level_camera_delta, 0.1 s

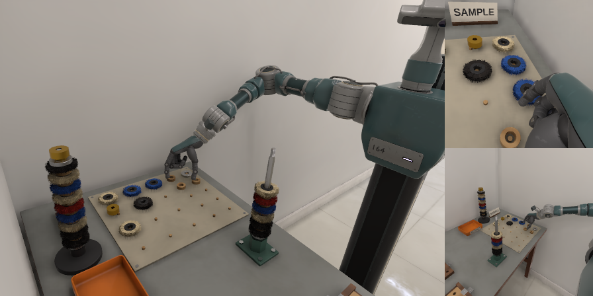R -101 489 804, 0 91 -42, -100 1 0, 46, tips 16 5 124, 15 89 125, 6 43 74, -10 40 66, -21 39 60. Base. Camera 535, 3 43 90, 100 -8 0

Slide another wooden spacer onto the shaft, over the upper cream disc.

R501516500500500500486t500510500i500489500m500500499r500500500l500500499 B500500500
